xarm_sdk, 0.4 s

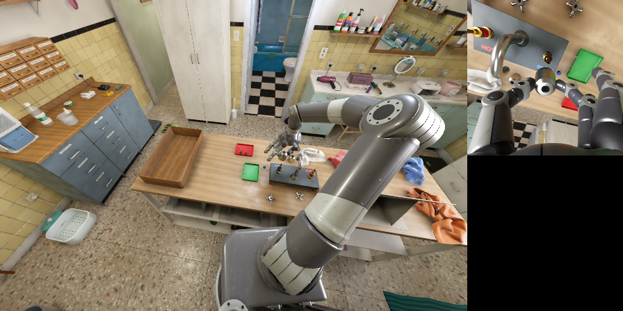R 590 -182 223, 1 -1 -100, -5 100 -1, 35, tips 0 -30 176, 30 95 176, 0 29 178, -30 98 175. Base. Camera 16 151 924, 63 -4 -77, -7 -100 0
arm.set_servo_cartesian([590.0, -181.8, 223.1, -179.6, 0.5, -177.2])
arm.set_gripper_position(195)
arm.move_thumb(0.0, -29.8, 175.7)
arm.move_index(30.3, 95.3, 175.6)
arm.move_middle(0.0, 28.5, 178.0)
arm.move_ring(-30.3, 97.9, 175.2)
base.move(0.0, 0.0, 0.0)

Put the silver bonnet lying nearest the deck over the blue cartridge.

arm.set_servo_cartesian([563.7, -175.9, 214.1, -179.9, 0.0, -169.0])
arm.set_gripper_position(112)
arm.move_thumb(0.0, -17.0, 172.1)
arm.move_index(30.3, 94.7, 176.0)
arm.move_middle(0.0, 8.1, 171.3)
arm.move_ring(-30.3, 94.1, 176.8)
base.move(0.1, 0.0, 0.0)
